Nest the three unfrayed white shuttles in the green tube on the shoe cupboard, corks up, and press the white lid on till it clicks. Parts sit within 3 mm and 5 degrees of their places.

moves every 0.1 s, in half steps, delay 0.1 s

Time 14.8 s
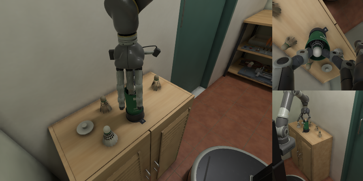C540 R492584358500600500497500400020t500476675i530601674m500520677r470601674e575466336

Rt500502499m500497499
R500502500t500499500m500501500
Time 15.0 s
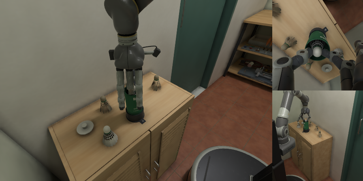C540 R492584358500600500497500400020t500476675i530601674m500520677r470601674e575466336

R500500500t500498500m500502500
R500494500t500497500m500503500
R499486498t500495500m500504500
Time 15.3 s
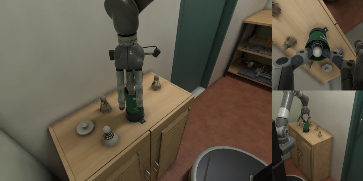C540 R492584358500600500497500400024t500475675i530601674m500522678r470601674e575466336

R491476489t500489500i500511493m500511500r500511493
R482470476i500514491m500511500r500514491
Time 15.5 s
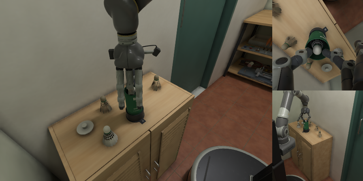C540 R492582358500600500497500400029t500472675i530601674m500524677r470601674e576466335

R465476456i500514491r500514491
R449490438i500513490r500513490
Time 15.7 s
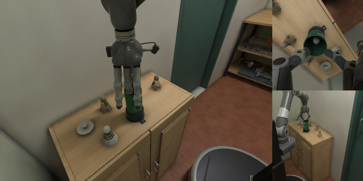C540 R489579354500600500497500400043t500465675i530611668m500532678r470611668e575466334

R443508431i500510492r500510492e461530467
R446522431i500505495r500505495
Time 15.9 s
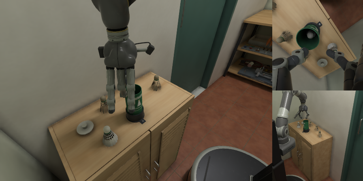C540 R483578347500600500497500400047t500464675i530618663m500534678r470618663e570469330

R448532434i500505496r500505496
R451540440i500504496r500504496
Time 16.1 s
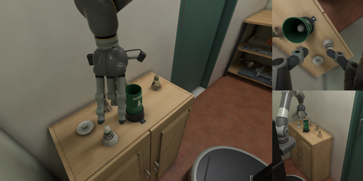C540 R478580341500600500497500400047t500463675i530621661m500534678r470621661e568472328

R457550447m500500501
R466552458
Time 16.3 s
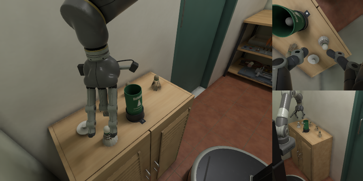C540 R471586333501600500496500400047t500463675i530624658m500534678r470624658e561479325

R476546473
R487534485
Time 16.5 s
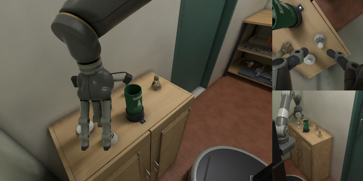C540 R468592328501600500496500400048t500463675i530625657m500534678r470625657e557484324

R495518494
hold
